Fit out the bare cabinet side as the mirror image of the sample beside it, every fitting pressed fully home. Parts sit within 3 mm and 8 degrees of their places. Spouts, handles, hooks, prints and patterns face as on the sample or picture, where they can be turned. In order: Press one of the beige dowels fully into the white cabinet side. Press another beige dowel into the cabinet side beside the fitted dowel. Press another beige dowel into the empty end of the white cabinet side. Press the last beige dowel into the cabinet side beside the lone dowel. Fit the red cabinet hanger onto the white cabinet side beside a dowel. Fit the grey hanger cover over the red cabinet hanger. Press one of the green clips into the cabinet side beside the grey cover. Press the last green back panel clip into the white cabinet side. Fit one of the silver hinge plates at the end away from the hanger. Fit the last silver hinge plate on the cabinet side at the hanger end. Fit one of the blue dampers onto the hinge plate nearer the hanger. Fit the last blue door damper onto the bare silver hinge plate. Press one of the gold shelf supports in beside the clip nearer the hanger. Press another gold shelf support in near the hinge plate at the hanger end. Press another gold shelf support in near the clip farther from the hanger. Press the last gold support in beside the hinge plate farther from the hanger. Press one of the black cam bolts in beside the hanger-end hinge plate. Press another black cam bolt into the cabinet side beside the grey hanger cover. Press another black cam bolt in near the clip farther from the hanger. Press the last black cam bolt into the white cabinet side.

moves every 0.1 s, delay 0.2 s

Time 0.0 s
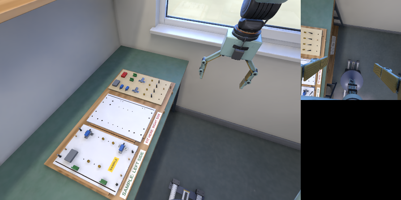C551 R587628380500600500593500462176e569459299

hold
R500503500
R500510500e500509500
R500518500e500518499
R500521500e500522499
R500518500e500520498
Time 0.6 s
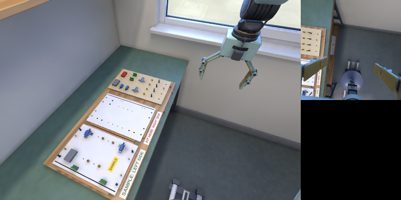C551 R587629380500600500593500462176e569460299

R500512500e500513498
hold
hold
hold
